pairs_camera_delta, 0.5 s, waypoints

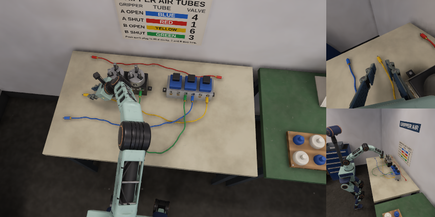R -363 -82 1244, -65 6 76, 33 -87 36, 37. Base. Camera 1186, 1 -38 -92

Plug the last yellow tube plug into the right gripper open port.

position x=+0 y=+4 z=+9 rotation rx=+0.2 ry=+0.0 rz=+0.2 | base forward=+0 left=+0 turn_left=+0.0
